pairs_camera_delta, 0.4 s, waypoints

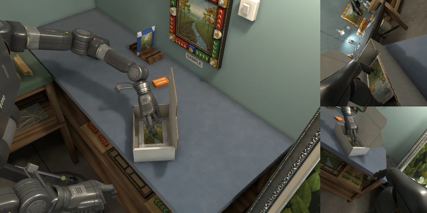R -192 281 823, 10 67 74, 84 -45 30, 96, tips 15 -12 123, 24 106 124, 6 106 125, -10 40 66, -22 39 59. L -30 76 1192, 35 76 55, -5 -57 82, 96, tips 15 10 124, 24 -103 125, 7 -103 125, -10 -40 66, -21 -39 60. Base. Camera 928, 0 -71 -70

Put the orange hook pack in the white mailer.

R: position x=+0 y=+0 z=+0 rotation rx=-0.1 ry=+0.1 rz=+0.0 thumb thumb_x=+0 thumb_y=+0 thumb_z=+0 index index_x=+0 index_y=+0 index_z=+0 middle middle_x=+0 middle_y=+0 middle_z=+0 ring ring_x=+0 ring_y=+0 ring_z=+0 little little_x=+0 little_y=+0 little_z=+0 | L: position x=-17 y=-73 z=-44 rotation rx=+0.3 ry=-2.8 rz=-2.2 thumb thumb_x=+0 thumb_y=+1 thumb_z=+0 index index_x=+0 index_y=+0 index_z=+0 middle middle_x=+0 middle_y=+0 middle_z=+0 ring ring_x=+0 ring_y=+0 ring_z=+0 little little_x=+0 little_y=+0 little_z=+0 | base forward=+0 left=+0 turn_left=+0.0
